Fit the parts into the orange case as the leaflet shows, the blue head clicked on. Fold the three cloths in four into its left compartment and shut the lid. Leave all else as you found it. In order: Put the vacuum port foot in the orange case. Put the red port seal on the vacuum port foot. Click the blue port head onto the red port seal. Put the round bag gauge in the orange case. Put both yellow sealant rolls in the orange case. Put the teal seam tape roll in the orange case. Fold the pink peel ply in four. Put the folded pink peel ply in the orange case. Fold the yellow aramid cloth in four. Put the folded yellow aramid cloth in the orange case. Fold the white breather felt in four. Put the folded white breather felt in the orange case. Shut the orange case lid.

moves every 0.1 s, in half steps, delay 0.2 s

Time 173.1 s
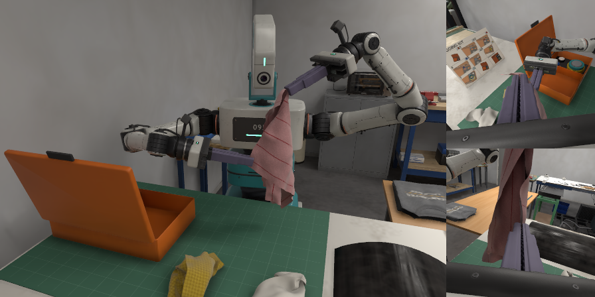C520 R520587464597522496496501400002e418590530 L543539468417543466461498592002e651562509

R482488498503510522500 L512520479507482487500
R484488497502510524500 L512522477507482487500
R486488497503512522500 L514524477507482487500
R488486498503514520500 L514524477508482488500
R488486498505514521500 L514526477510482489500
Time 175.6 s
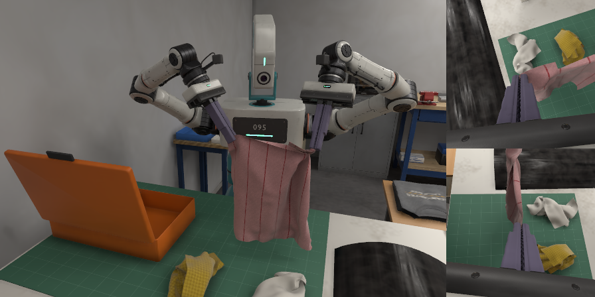C520 R506572462550581471450500413002e430548536 L557571444472582450413500550002e638550504

hold
hold
hold
hold
hold
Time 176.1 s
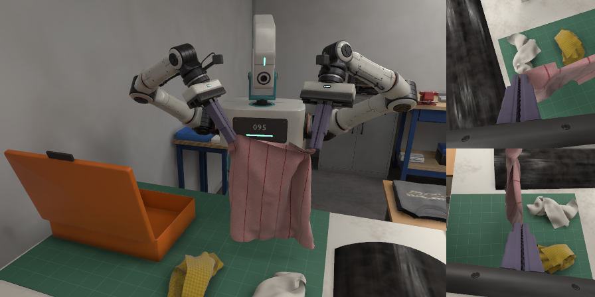C520 R506572462550582471450500413002e430548535 L557571444472582450413500550002e638550504

hold
hold
hold
hold
hold
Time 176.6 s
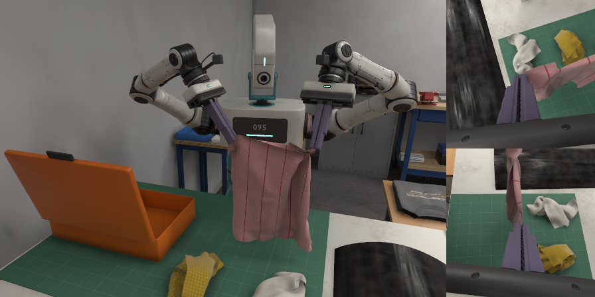C520 R506572462550582471450500413002e430548535 L557571444472582450413500550002e638550504

hold
hold
hold
hold
hold
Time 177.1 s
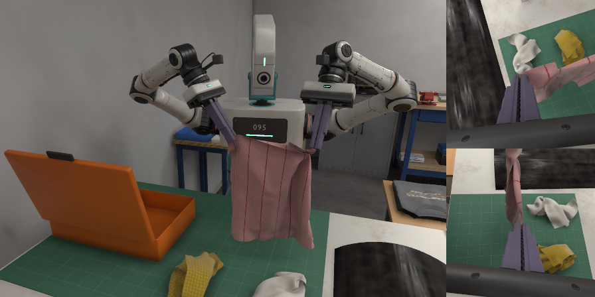C520 R506572462550582471450500413002e430548535 L557571444472582450413500550002e638550504

hold
hold
hold
hold
hold
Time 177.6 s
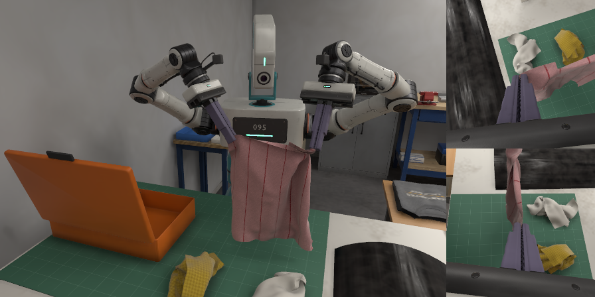C520 R506572462550582471450500413002e430548536 L557571444472582450413500550002e638550504

hold
hold
hold
hold
hold
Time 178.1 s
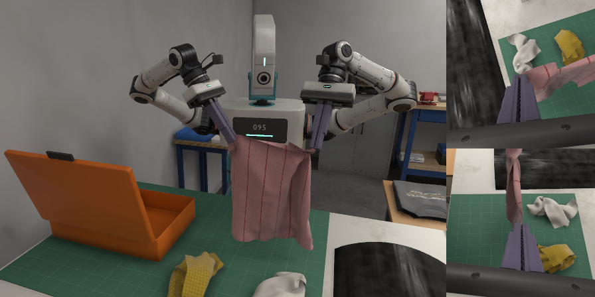C520 R506572462550582471450500413002e430548536 L557571444472582450413500550002e638550504

R495502485502500501500 L496500486
R487508470501498503500 L492502469503498499500
R483516458503496503500 L487508457504496499500
R482522455503496503500 L486510455504496499500
R486526468501498504500 L490512467503496497500
R491532482501498504500 L496518482503494497500
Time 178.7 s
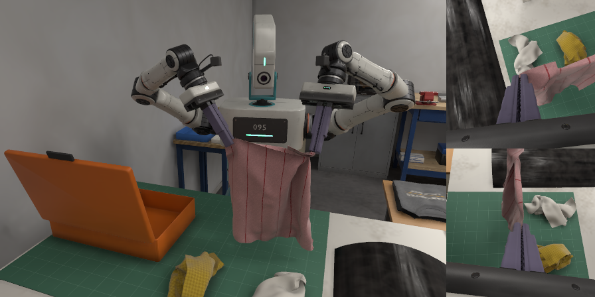C520 R504573457550583473452501412002e433549532 L555572439473583451412500548002e634550501

R495540496501496504500 L498530493503494497500
R499548502501496503500 L500542500505494498500
R501548504501496503500 L502550505505492498500
R502546507501494503500 L503548510505492498500
R507540517501494503500e487508506 L507544517508492496500
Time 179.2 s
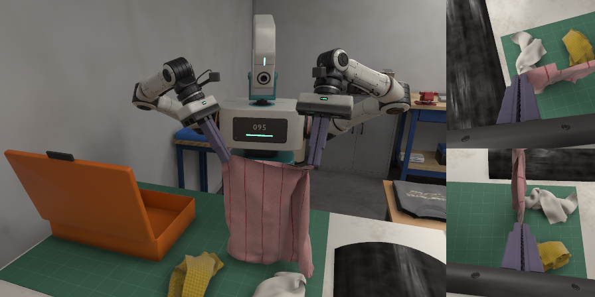C520 R502583452548585476455500411002e433553528 L554579434477586454410500544002e630551498

R509536529501494503500 L510540527510492497500
R511532536501494503500 L513534536510494497500e514500507
R513532541501494503500 L515532541508494496500
R513532541501494503500 L517534542508492496500
R514534539 L515536541510494497500
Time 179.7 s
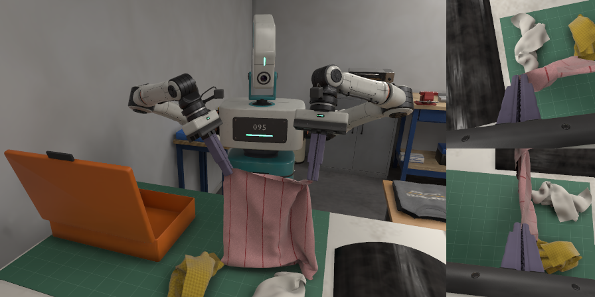C520 R504594458547586480460500408002e429556530 L556591440483589458407500538002e633553498

R513534536503496503500 L512534538510496497500
R511532534503494503500 L513534536510496497500
R511532534501494503500 L513536536510496495500
R511534534501494503500 L513536534510498495500
R511534534501496503500 L513534536510498497500
